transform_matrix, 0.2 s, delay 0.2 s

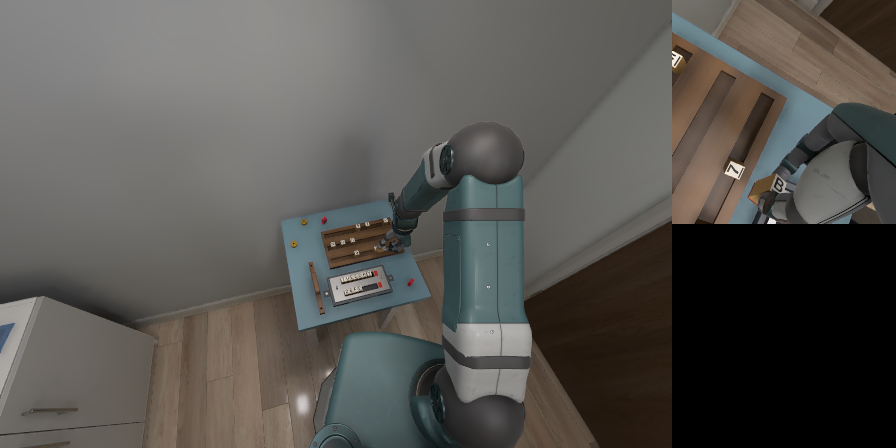R 481 142 92, -18 57 -80, 14 -79 -60, 4, tips 15 34 124, 16 61 125, 7 44 64. Base. Head 14 56. Camera 9 191 899, 54 14 -83, 25 -97 0
matrix: 0.974 0.140 -0.180 0.481 0.219 -0.788 0.575 0.142 -0.062 -0.599 -0.798 0.092; gripper: 0.004; thumb: 0.015 0.034 0.124; index: 0.016 0.061 0.125; middle: 0.007 0.044 0.064
base: 0.000 0.000 0.000
head: 0.251 0.979

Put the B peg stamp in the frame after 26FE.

matrix: 0.499 0.804 -0.324 0.423 0.848 -0.377 0.372 0.155 0.177 -0.460 -0.870 0.093; gripper: 0.000; thumb: 0.017 0.049 0.118; index: 0.018 0.046 0.119; middle: 0.007 0.044 0.063
